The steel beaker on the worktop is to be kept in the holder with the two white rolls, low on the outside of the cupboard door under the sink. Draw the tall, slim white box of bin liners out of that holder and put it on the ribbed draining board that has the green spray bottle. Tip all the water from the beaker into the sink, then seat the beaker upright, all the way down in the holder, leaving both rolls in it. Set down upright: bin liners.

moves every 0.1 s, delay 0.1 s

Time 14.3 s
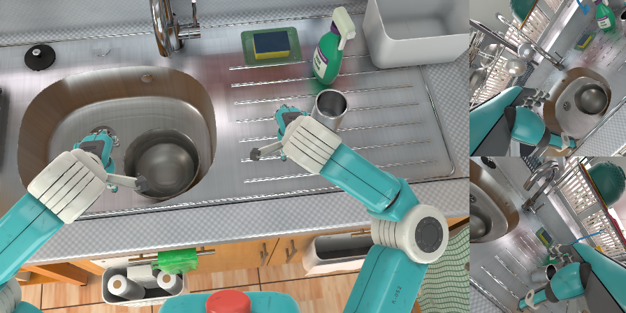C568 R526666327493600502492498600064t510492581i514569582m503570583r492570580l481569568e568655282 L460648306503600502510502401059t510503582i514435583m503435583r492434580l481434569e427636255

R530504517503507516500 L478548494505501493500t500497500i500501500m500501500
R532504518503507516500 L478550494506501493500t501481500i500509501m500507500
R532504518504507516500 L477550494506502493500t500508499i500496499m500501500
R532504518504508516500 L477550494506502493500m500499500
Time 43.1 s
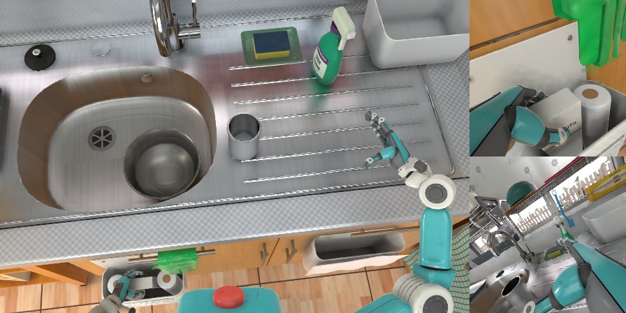C568 R566687334402507519519500598064t510475570i514587570m502588571r492588569l479583554e591708262 L439813282557580516510513401037t510493582i514445583m503448583r492447580l482446572e422742237

L500499499500500500500t500496500i500505500m500505500r500505500l500505500
Lt500496500i500505500m500505500r500505500l500505500
Lt500501500i500506500m500501500r500505500l500505500
Li500506500r500503500l500505500
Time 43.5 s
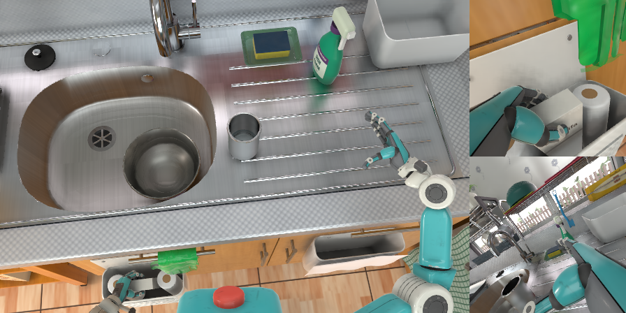C568 R566687334402507519519500598064t510475570i514587570m502588571r492588569l479583554e591708262 L439813282557580516510512401029t510490582i514451583m503453583r492453580l482452572e422741237

Li500506500r500499500l500505500
Lt500497500i500502500m500501500r500501500
Lt500486498i500504499m500504499r500502499l500501500
Lt501476495i500509497m500506498r500503499l500501500
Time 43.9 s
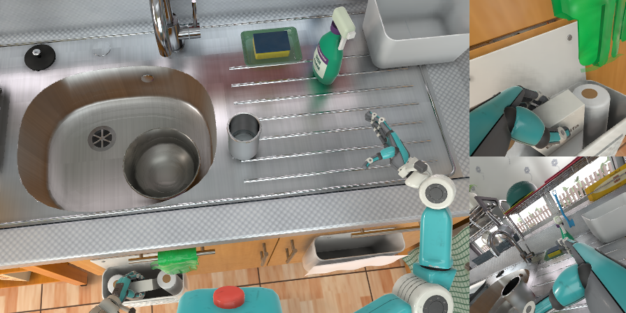C568 R566687334402507519519500598064t510475570i514587570m502588571r492588569l479583554e591708262 L439813282557580516510512401029t510493582i514456583m503453583r492454581l482457572e422741236

Lt502472491i500513495m500507497r500503499
L500498499t501474492i499514495l501502499
L500493498498500500500t501473491i499516494m500508497l501503499
L500487497497500500500r500503499
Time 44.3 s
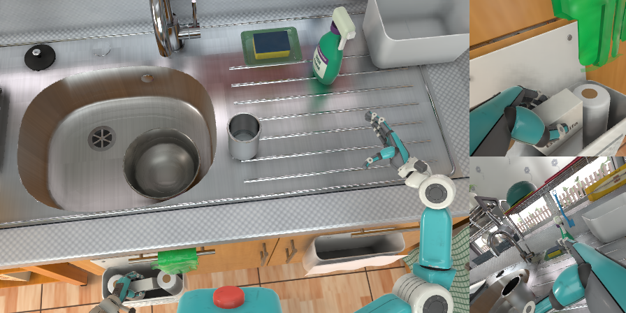C568 R566687334402507519519500598064t510475570i514587570m502588571r492588569l479583554e591708262 L439813282557580516510512401024t511489582i514455583m503455582r492456580l482457572e422741236

L500479497496500499500l501501500
L500472497496500499500t500474491m500508498
L500467497496500499500
L501465497497500500500
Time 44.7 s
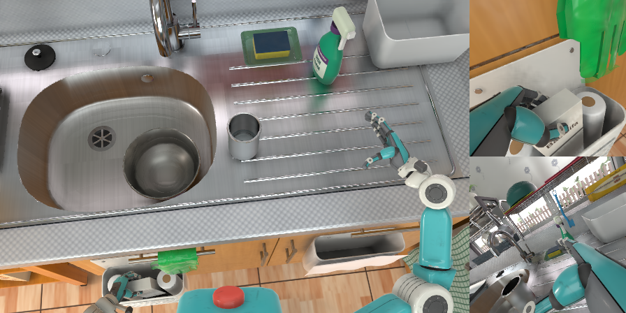C568 R566687334402507519519500598064t510475570i514587570m502588571r492588569l479583554e591708262 L439807281558581512511507401024t512489582i514455583m502455582r491456580l482458572e417733234

L501467497498500500500
L501473498
L501484499t499474491m501508497l500501500
L500494499
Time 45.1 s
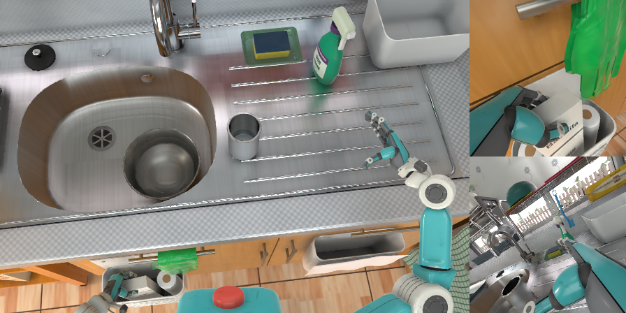C568 R566687334402507519519500598064t510475570i514587570m502588571r492588569l479583554e591708262 L439792280558581509511503401024t511489582i514455583m502456583r491456580l482458572e412722231

hold
hold
R500499498 L501499499
R500496498e499499503 L501497499e500498501
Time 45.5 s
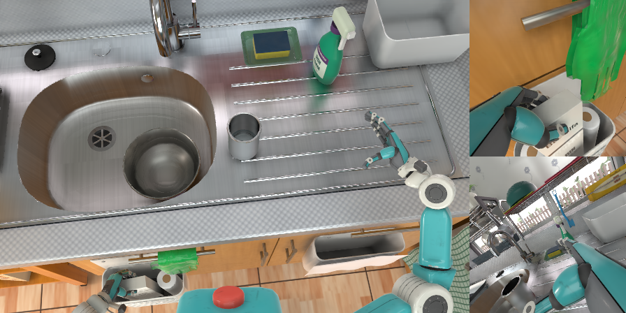C568 R566687334402507519519500598064t510475570i514587570m502588571r492588569l479583554e591708262 L439790280558581509511503401024t511490582i514455583m503456583r491456580l482457572e412721230

R500492498e498496504 L500492499e500494500
R500487498e497492504 L500487499e501489499
R500483498e497487504 L501483498e501485499
R500479498e496484505 L501478498e501481498
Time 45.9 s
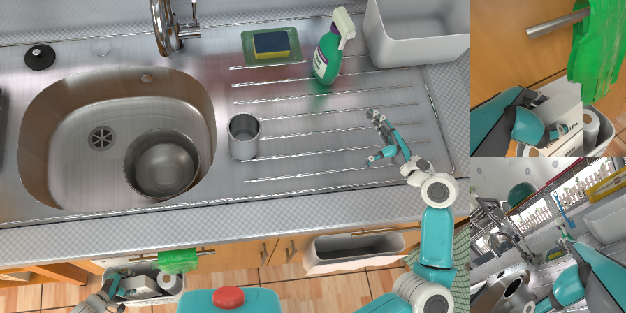C568 R566684334402507519519500598064t510475570i514587570m502588571r492588569l479583554e590706262 L439787281558581509510503401024t510490582i514455583m503456583r491456580l482457572e412718230

R500474499e495482506 L501474499e500478497
R500474499e495481507 L500473499e500477498
R500475498e496481505 L500475499e500478498
R499479498e497482504 L501479499e501481499
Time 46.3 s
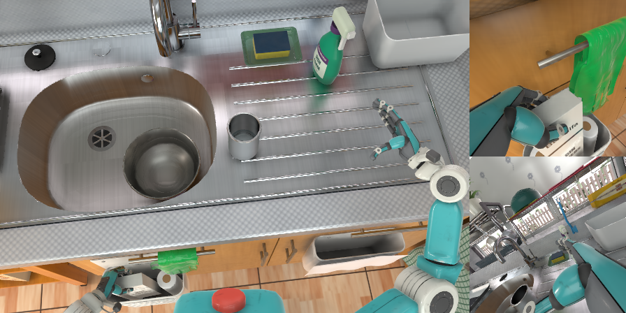C568 R566674334402507519519500598064t510475570i514587570m502588571r492588569l479583554e589699264 L439777281558581509511503401024t510490582i514455583m503456583r491456580l482457572e412709229

R500480499501500500500e497481503 L501480498t499473492l501502499e501482500
R500479499e497481503 L500478498e501480499
R500478498e496480504 L500477499e501480499
R499477498e496480504 L501477499e501479499
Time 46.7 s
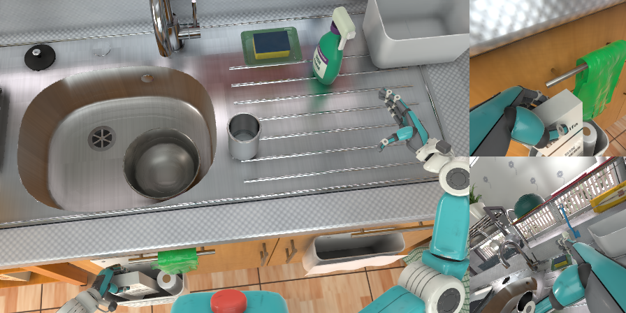C568 R566665334402507519519499598064t510475570i514587570m502588571r492588569l479583554e588691264 L439768281558581509511503401024t510490582i514456583m503456583r491456580l482457572e412700228

R499477499e496479504 L501477498t500472491i500515495r501502500l500501500e501479500
R500475499e496477504 L501475498e500477499
R500477498e497479503 L501477498e500479499
R500480498e497481503 L501479498e501481500
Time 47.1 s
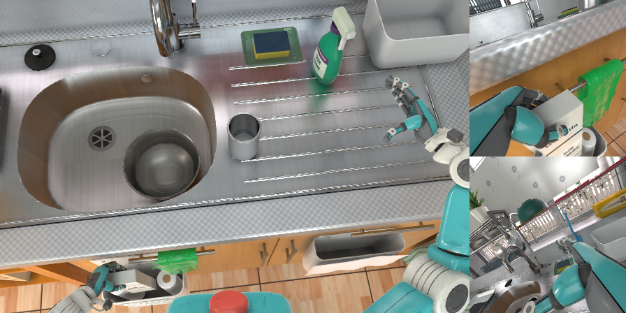C568 R566655334402507519519499598064t510475570i514587570m502588571r492588569l479583554e587681265 L439758281558581509511503401024t509490582i515456583m503456583r492456580l482457572e413690227

R500480498e497481503 L500479498e501481500
R500478499e496479504 L500477499e501479500
R500478499e496479504 L501478499t502472491r500504499e501479500
R500476499e496478504 L501476498e500478500
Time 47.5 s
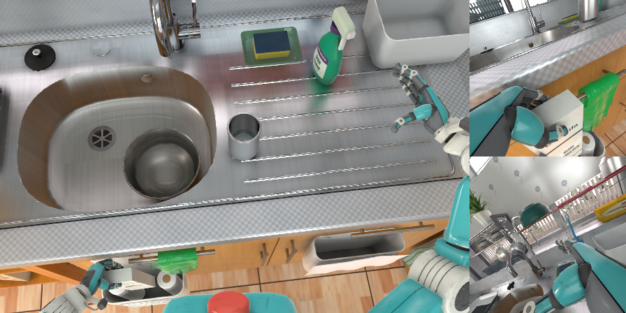C568 R566646334402507519519499598064t510475570i514587570m502588571r492588569l479583554e586673266 L439749281558581509511503401024t509490582i515456583m503456583r492455580l482456572e413682227

R499478498e496480504 L501478498e500480499
R499480498e496481503 L500480498e501481500
R500479498e496480503 L500478498e501480500
R500479498e496479504 L501477498e501479500
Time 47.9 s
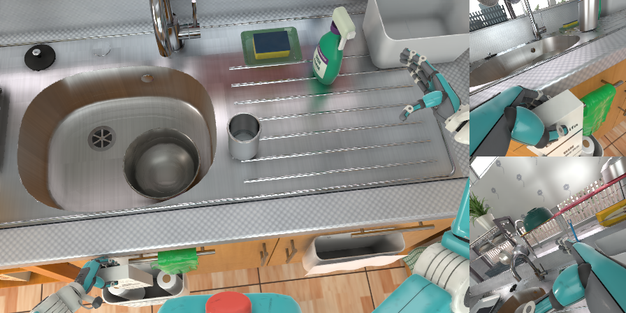C568 R566637334402507519519499598064t510475570i514587570m502588571r492588569l479583554e585665267 L439740281558581509511503401024t509490582i515456583m503456583r492456580l482456572e413673227

R500481498e496481503 L501481498e501482501
R500486499e497485503 L500486499t503472491e502486502
R500491499e496491504 L500491499
R500496499499500500500e496497504 L501495498
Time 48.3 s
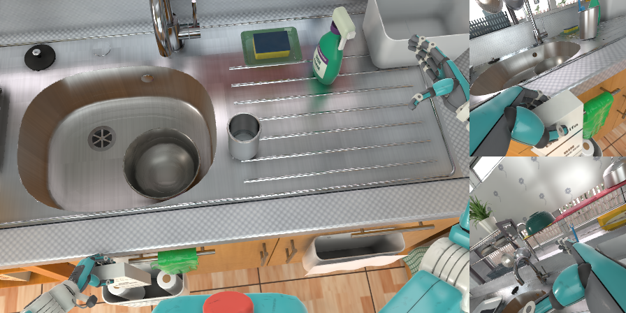C568 R566629334402507519519499598064t510475570i514587570m502588571r492588569l479583554e584657267 L439732281558581509511503401024t510490582i515456583m503456583r492456580l482456572e413665227

L501498498
hold
hold
hold
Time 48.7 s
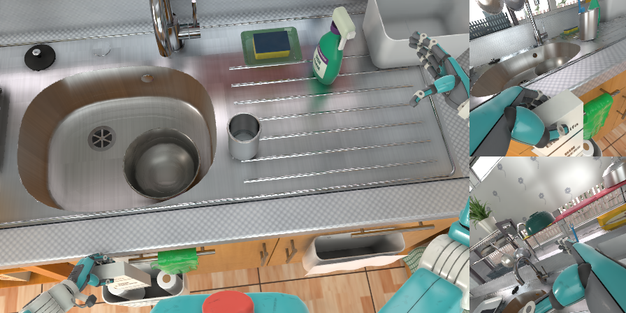C568 R566628335402507519519500598064t510475570i514587570m502588571r492588569l479583554e583656268 L439732281558581509511503401024t511490582i515456583m503456583r492456580l482457572e413664227

hold
hold
L501497498
L501485496500498500500
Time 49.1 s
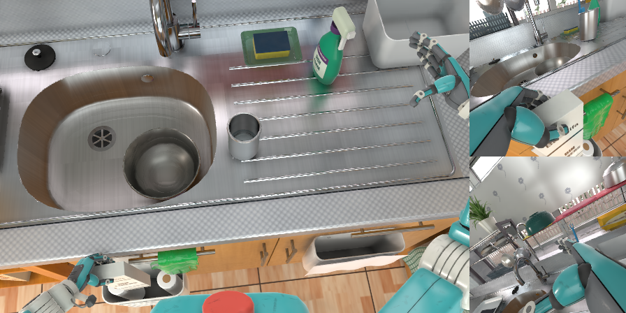C568 R566628335402507519519500598064t510475570i514587570m502588571r492588569l479583554e583656268 L439731281558581509511503401024t511490582i515456583m503456583r492456580l482457572e413664227

L501472493499496500500
L502458491499494500500
L503449491499494500500
L503445491499494500500e501455483
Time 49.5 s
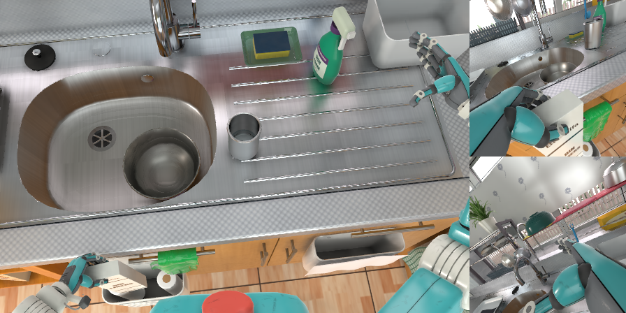C568 R566628335402507519519500598064t510475570i514587570m502588571r492588569l479583554e583656268 L439718279557581512517502401024t511490582i515456583m503456583r492456580l482457572e412654223

R500500498 L503445492499493500500e505464473
L502446493499494499500e511475465
L502448494499496499500e512483467
L500448499500501499500
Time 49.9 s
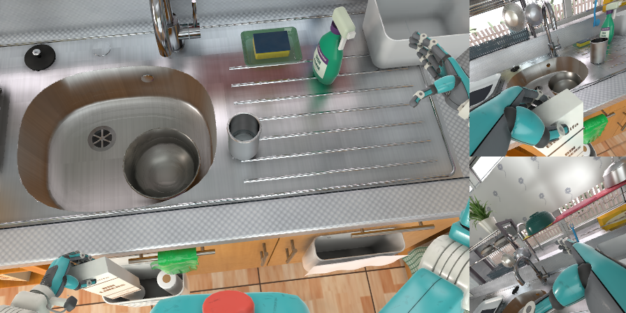C568 R566628334402507519519500598064t510475570i514587570m502588571r492588569l479583554e583656268 L440695276556581515525501403024t511490582i515456583m503456583r492456580l482457572e414638212

L498447504500505500500
L496444507500509499500
L495445509500511499500
L500450512500511499500
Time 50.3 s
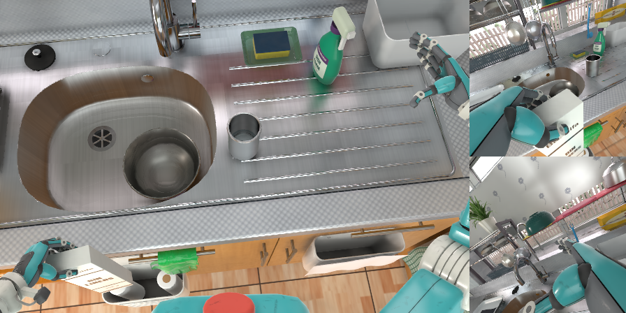C568 R566628334402507519519500598064t510475570i514587570m502588571r492588569l479583554e583656268 L439676277557581511519500402024t511490582i515456583m503456583r492456580l482457572e417637203

L507458516500509500500i498516494l501502500
L518471524500505500500
L529483531500502500500
L536491535
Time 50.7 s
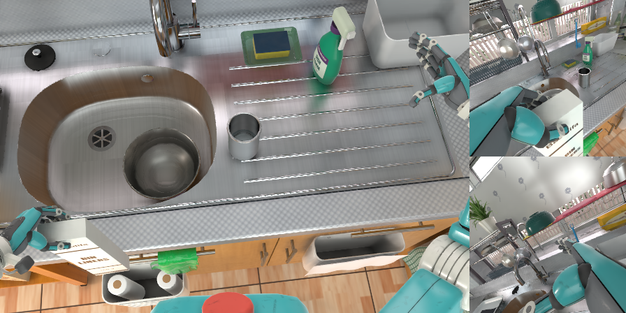C568 R566628334402507519519500598064t510475570i514587570m502588571r492588569l479583554e583656268 L443658286558581503506500400024t511490582i513456583m503456583r492457580l482458572e413640213

L538494537
L540495537e512525569
L541494537e520515564
L542495535e525506557
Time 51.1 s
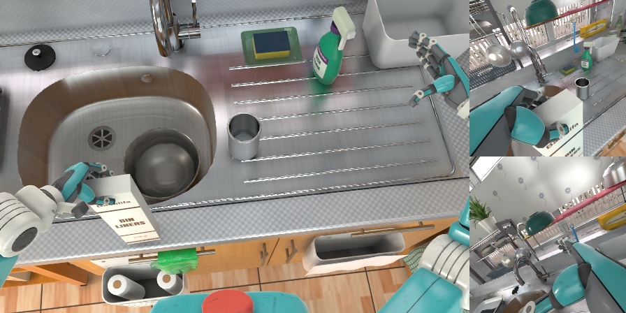C568 R566628335402507519519500598064t510475570i514587570m502588571r492588569l479583554e583656268 L460655303558581503506500400024t511490582i513456583m503456583r492457580l482458572e413652240

L543496533500499500500
L546498528500498500500
L549499523501497499500t500472491i500515495l499501500
L551500519501497500500
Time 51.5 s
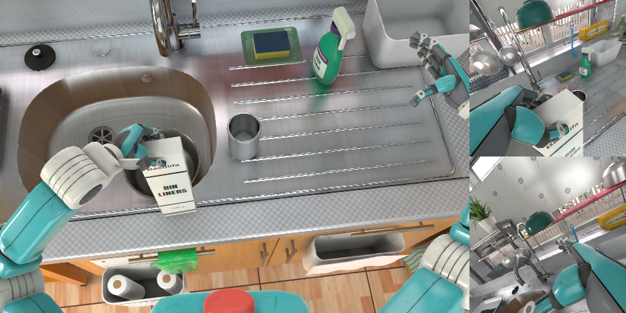C568 R566628335402507519519500598064t510475570i514587570m502588571r492588569l479583554e584656267 L479654317558581504508499400024t511490582i513456583m503456583r492457580l482458572e425654261

L551501517501497500500
L551502516500496500500l501502499
L551502515500496499500
L551501515500496499500
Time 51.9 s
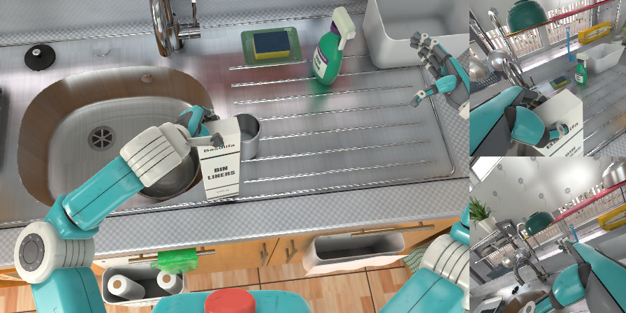C568 R566628335402507519519500598064t510475570i514587570m502588571r492588569l479583554e584656267 L501655325558581508514500401024t511490582i513456583m503456583r492457580l482458572e442652274

L551501516500496500500
L551502516501496500500l500501500
L550503515501497500500e554483503
Re498499503 L542506512500497500500e548481497
